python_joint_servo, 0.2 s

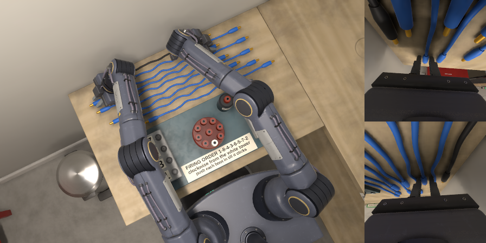R joints -12 78 3 32 -59 90 -66, 672 -194 16, 0 -62 -79, 100 1 0, 21. L joints -6 71 -5 42 -55 81 -69, 667 288 16, 0 61 -79, -100 0 0, 20. Torso joints 513. Base. Camera 296 116 1138, 14 -7 -99, -44 -90 0
right.servo_j([-0.212, 1.369, 0.051, 0.557, -1.024, 1.574, -1.149])
right.gripper.move(0.021)
left.servo_j([-0.112, 1.232, -0.079, 0.737, -0.951, 1.408, -1.203])
left.gripper.move(0.020)
torso.move(0.513)
base.move(0.000, 0.000, 0.000)

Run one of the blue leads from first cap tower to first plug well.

right.gripper.move(0.000)
left.gripper.move(0.000)
